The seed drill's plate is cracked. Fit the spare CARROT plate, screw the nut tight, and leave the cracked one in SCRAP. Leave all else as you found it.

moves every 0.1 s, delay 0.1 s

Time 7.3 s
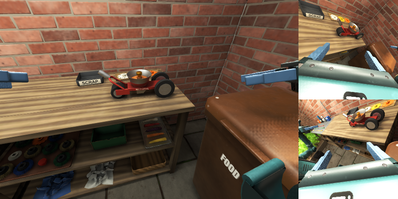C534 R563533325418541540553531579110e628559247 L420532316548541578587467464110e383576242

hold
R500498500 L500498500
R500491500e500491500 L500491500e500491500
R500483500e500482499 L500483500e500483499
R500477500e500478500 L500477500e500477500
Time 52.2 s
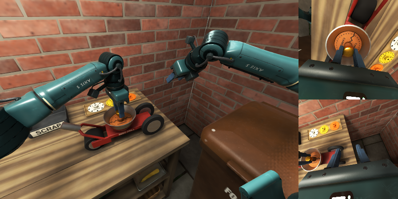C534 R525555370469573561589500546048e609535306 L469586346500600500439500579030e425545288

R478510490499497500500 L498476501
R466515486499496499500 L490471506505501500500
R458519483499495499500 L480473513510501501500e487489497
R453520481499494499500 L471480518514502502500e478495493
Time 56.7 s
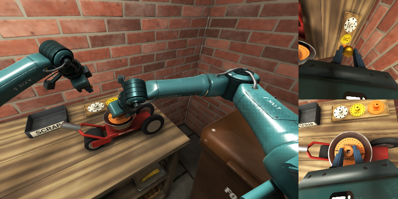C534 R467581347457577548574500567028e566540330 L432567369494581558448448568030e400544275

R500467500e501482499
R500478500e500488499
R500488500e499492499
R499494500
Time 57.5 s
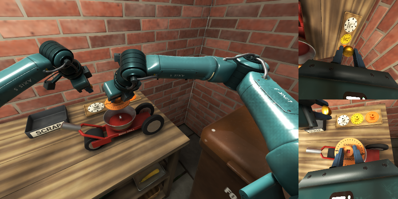C534 R467566347457577548574500567028e565531329 L432567369494581558448448568030e400544275

B500501503
B500503512
B501507524
B502510537
B502513548
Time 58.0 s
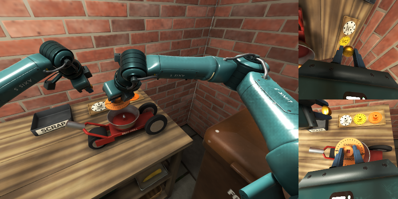C534 R467566347457576548574500567028e565531329 L432567369494581558448448568030e399544275

R499499500 B502516557
B502519565
B503520571
B503521574
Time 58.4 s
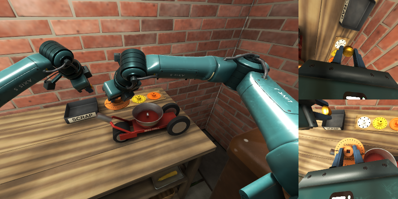C534 R467566347457577548574500567028e565531329 L432567369494581558448448568030e400544275

B503521576
B503521576
B502520572
B502519567
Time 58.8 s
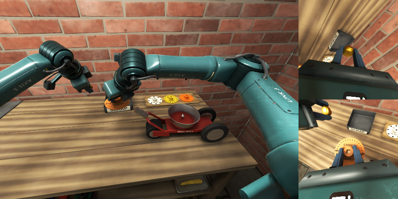C534 R467566347457577548574500567028e565531329 L432567369495581558448448568030e400544275

B502517560
B502514550
B502511539
B502508528
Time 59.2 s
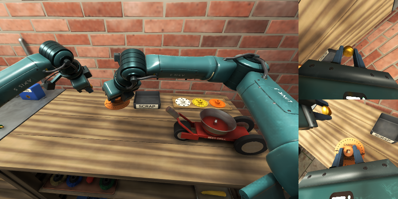C534 R467566347457577548574500567028e565531329 L432567369495581558448448568030e400544275

B501504516
hold
hold
hold
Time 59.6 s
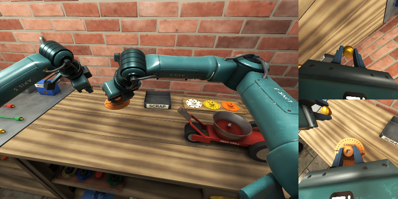C534 R467565347457577548574500567028e565531329 L432567369495581558448448568030e400544275

hold
hold
hold
R506504509500502500500
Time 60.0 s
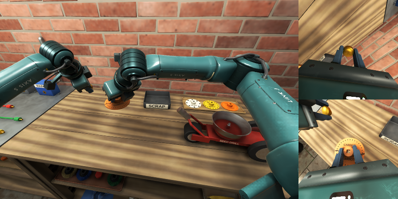C534 R467565347457577548574500567028e565531329 L432567369494581558448448568030e400544275

R513509521500504500500
R520515532500506500500
R525519539500508500500
R527520542500508500500
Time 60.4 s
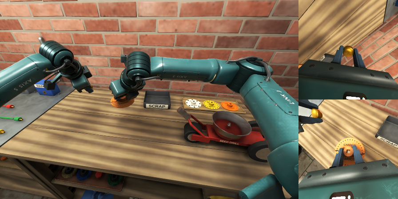C534 R472569355460577550578500563028e569534329 L432567369494581558448448568030e400544275

R527519542500508500500
R527519542501508500500
R528520542501509500500e510506497
R527520542500509500500
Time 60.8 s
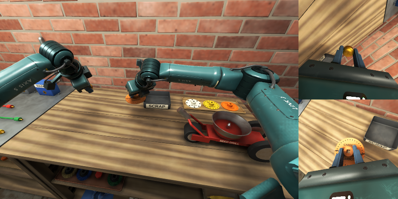C534 R483578374466577555585500553028e576539328 L432567369494581558448448568030e400544275

R527519543500508500500
R527520542500508500500
R528519542500509500500
R527519541500509500500
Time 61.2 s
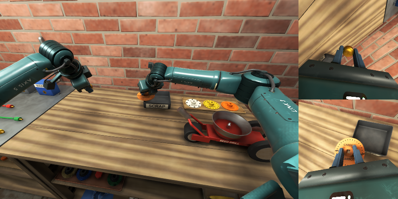C534 R495587393473577558591500542028e577542327 L432567369494581558448448568030e400544275

R526518541501508500500
R523517537501507500500
R519514531501506500500
R513509521501504500500
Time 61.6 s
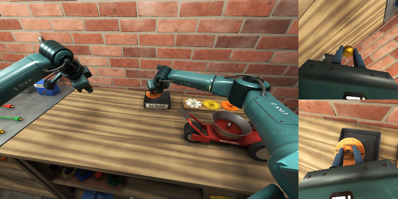C534 R506595411481577561595500530028e574547328 L432567369494581558448448568030e400544275

R508505512500503500500
R504502506
R501501503
hold
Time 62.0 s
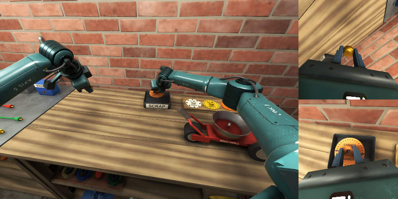C534 R510598418484577562597500525028e571548329 L432567369494581558448448568030e400544275

hold
hold
Re499494501
Re498487502
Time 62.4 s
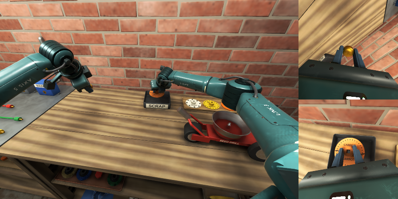C534 R510598418484577562597500526028e570548329 L432567369494581558448448568030e400544275

Re499484501
Re498483502
Re496483501 Le500499500
Re496483500
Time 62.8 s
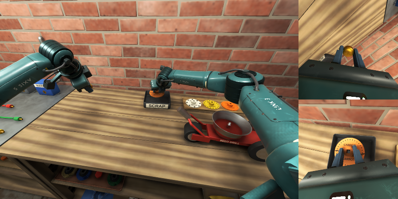C534 R510598418484576562597500526028e570542329 L432567369494581558448448568030e400544275

Re494484501
Re495486500
hold
hold
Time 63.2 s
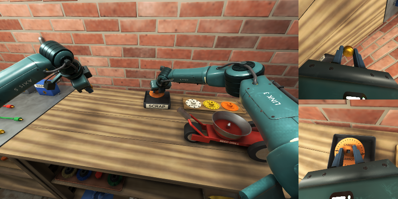C534 R510598418484576562597500526028e567536329 L432567369494581558448448568030e400544275

hold
R503510497
R505521493500501501500
R504529494
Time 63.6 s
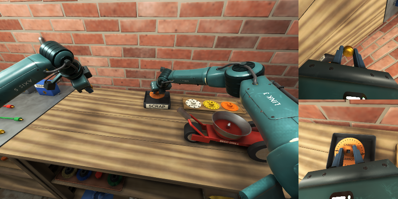C534 R511601417484577562597500525028e568536329 L432567369494581558448448568030e400544275

R502530498
R500525499e494510501
R500517499e495506502
R500508500
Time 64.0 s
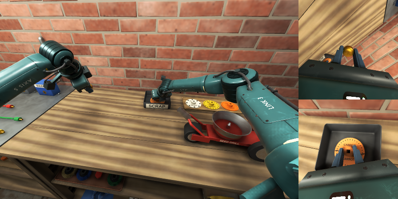C534 R512613416484577562597501525028e567541330 L432567369494581558448448568030e400544275

R500504500
hold
hold
R500501500500500500510
R500501500500500500509
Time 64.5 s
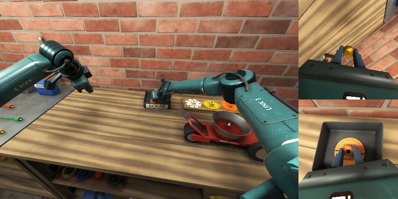C534 R512615416484576562597500525028e567542330 L432567369494581558448448568030e400544275

hold
hold
R500497500500500500511
R500487499
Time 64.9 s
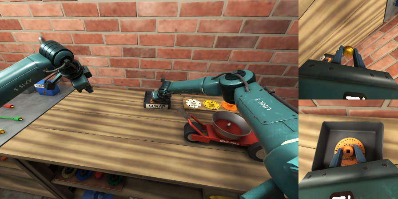C534 R512615416484576562597500525037e566542330 L432567369494581558448448568030e400544275

R501474497
R508463495
R518459493500501500500
R534471493499503500500
